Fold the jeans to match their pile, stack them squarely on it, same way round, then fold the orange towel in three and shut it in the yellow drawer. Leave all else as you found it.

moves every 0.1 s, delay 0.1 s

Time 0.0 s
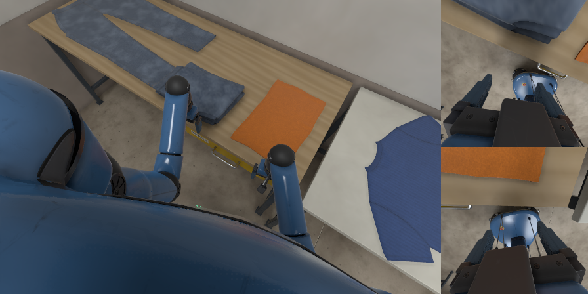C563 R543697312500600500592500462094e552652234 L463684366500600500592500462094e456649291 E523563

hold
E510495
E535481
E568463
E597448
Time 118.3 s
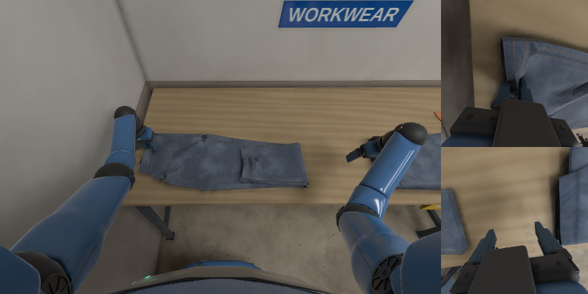C555 R638675359500597524600500501084e587637286 L417700386517599500599483501021e427625310 E500555

L501503499499500500496
hold
hold
L501502500
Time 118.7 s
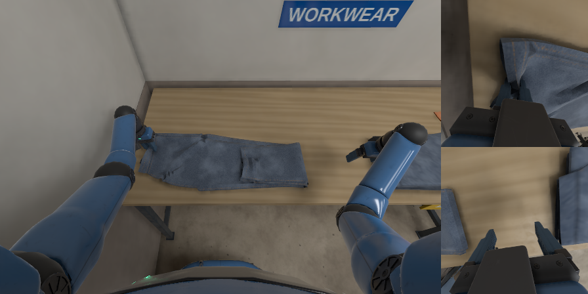C555 R638675359500597524600500501084e587637286 L418699385518598500598482501018e427624310 E500555

L501502500500500501496
hold
L500503499500500500496
hold
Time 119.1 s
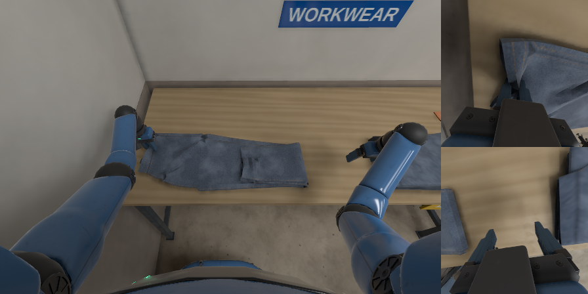C555 R638675359500597524600500501084e587637286 L418699386517599500599483501017e427625310 E500555

L501503499499500500506
hold
hold
L501498500500500501500
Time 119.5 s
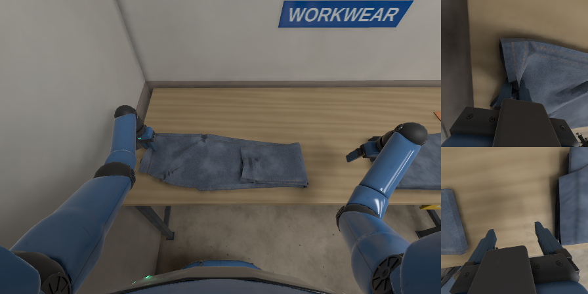C555 R638675359500597524600500501084e587637286 L418699386517599500599483501016e427625310 E500555

L501496499500500502500
L502493499500501503506
L503488499500501504500
L503485500500500505506
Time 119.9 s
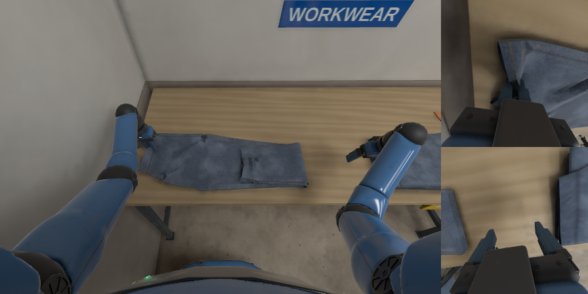C555 R638675359500597524600500501084e588637285 L419696385514599500599486501014e429626308 E500555

L504485500500500504500
L504486500500500504506
L505487500500500505500
L507487500499500505500
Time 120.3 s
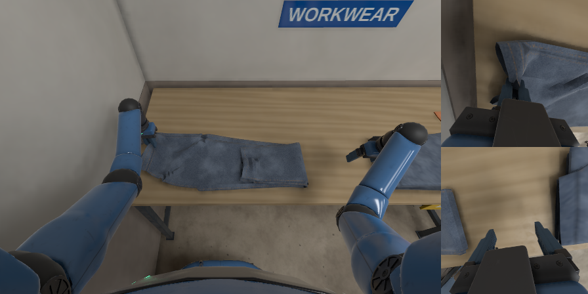C555 R638675359500597524600500501084e588637286 L420690385507600500600493501014e431629307 E500555

L508488500500500505500
L507490499500500504500
L506493499
L503496500500500501500
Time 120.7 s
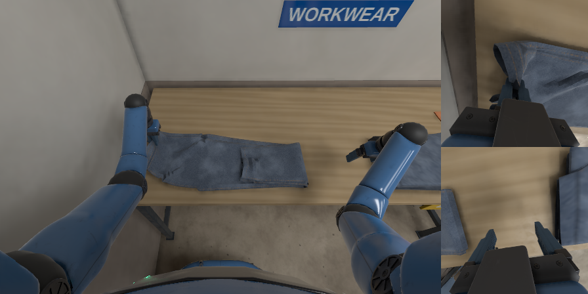C555 R638675359500597524600500501084e587637285 L423686385501600500600499501014e435630306 E500555

hold
hold
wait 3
L499499500
hold
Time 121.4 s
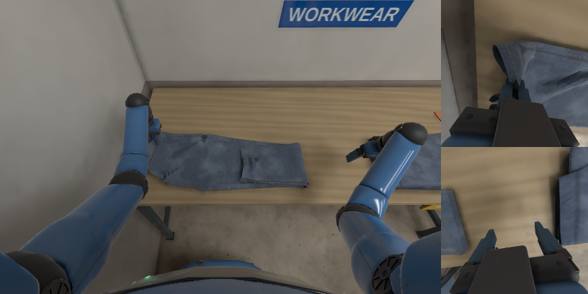C555 R638675359500597524600500501084e587637285 L424685385500600500600500501014e435630306 E500555

hold
hold
R497495500 L502493499500500502500
R494490500501500500500 L504486499500500505500
R491485500502500501500 L507479499500500508500
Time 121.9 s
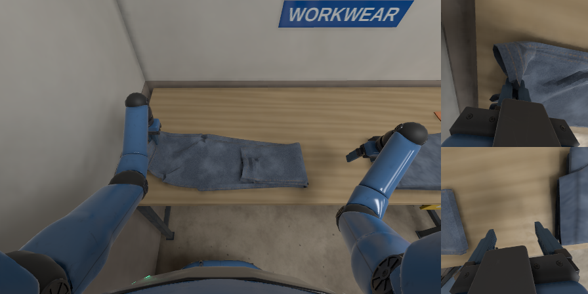C555 R638675359500597524600500501084e587637285 L424684385499600500600501501014e436630306 E500555

R489482500503500501500 L510474499500500509500
R489480500503500500500 L512472499500500511500
R489480500503500500500 L512473500501500513500
R489480501504500500500 L512474500502501514500
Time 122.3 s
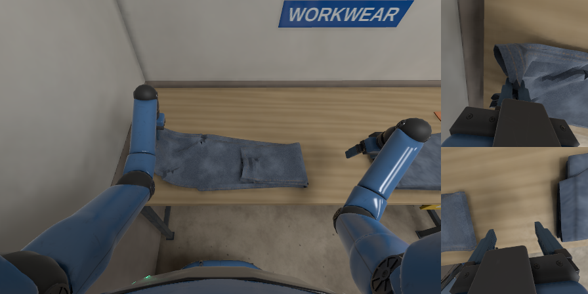C555 R634667359500596528600500501084e586639285 L428674385486599500599514501014e441630306 E500555

R489482501504500500500 L511475499502501514500
R491485500503500501500 L510479499501500512500
R494489500502500501500 L508485500501500509500
R497494500501500500500 L504492500500500505500
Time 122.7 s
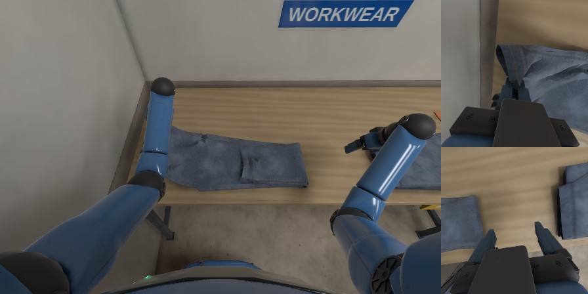C555 R629659359499594533600500501084e584640284 L434663385465594503594535501014e449630306 E500555

hold
hold
hold
hold
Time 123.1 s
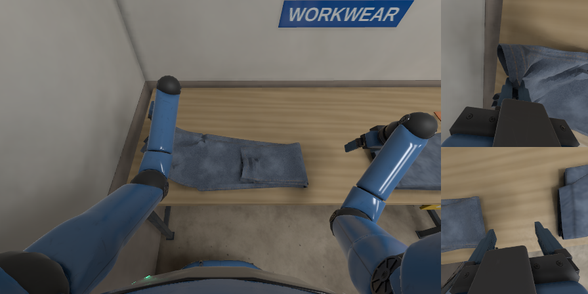C555 R628658359500594534600500501084e584640284 L434662384462593503593538501014e450630307 E500555

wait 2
B500499500
B500494500
B500488500
B500481500
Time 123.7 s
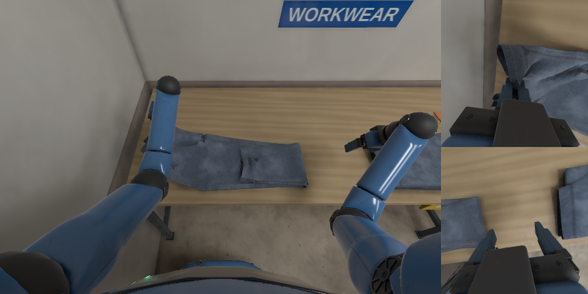C555 R629658359500594534600500501084e586640284 L435662385463593503593537501014e452630307 E500555

B500475500
R503501500 B500468500
B500463500
B500457501
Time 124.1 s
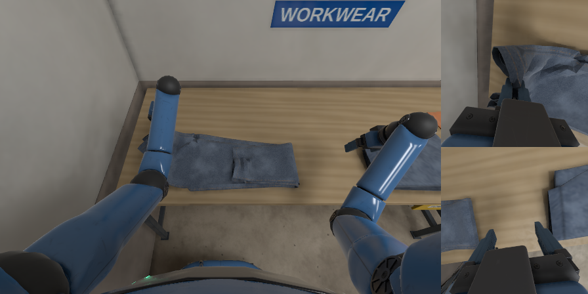C555 R628658359500594534600500501084e587640284 L434662385463593503593537501014e452630307 E500555

B500453501
B500449500
B500446500
B500443501
